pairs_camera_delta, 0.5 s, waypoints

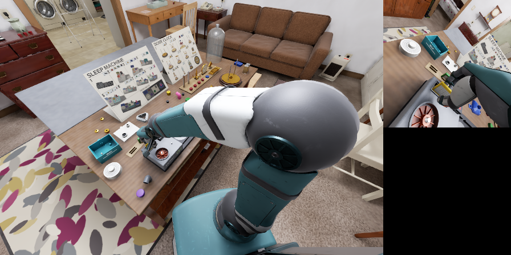R -183 75 655, 7 59 81, -82 -43 38, 22, tips 15 28 124, 21 65 125, 4 65 125. Base. Head -13 51. Camera 652, 0 -64 -77

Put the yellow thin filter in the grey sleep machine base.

position x=+1 y=+1 z=-1 rotation rx=+0.9 ry=-0.6 rz=+0.6 thumb thumb_x=+0 thumb_y=+0 thumb_z=+0 index index_x=+0 index_y=+0 index_z=+1 middle middle_x=+0 middle_y=+0 middle_z=+0
